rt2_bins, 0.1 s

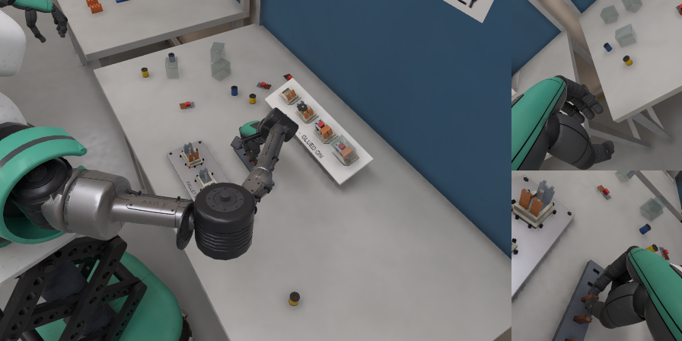R 514 -253 38, 0 0 -100, 33 94 0, 0, tips 15 38 124, 17 54 124, 6 44 68, -10 40 60, -21 40 54. L 377 412 185, 1 0 -100, -97 26 -1, 39, tips 15 -20 124, 21 -74 125, 4 -74 125, -12 -75 122, -28 -77 109. Base. Camera -35 -720 846, 49 40 -77, 65 -76 2

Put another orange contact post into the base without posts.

0 128 128 130 128 128 128 255 128 128 128 128 128 128 128 128 128 128 128 128 128 128 128 128 128 128 128 128 128 150 128 128 128 128 128 128 128 128 128 128 128 128 128 128 128 128 128 128
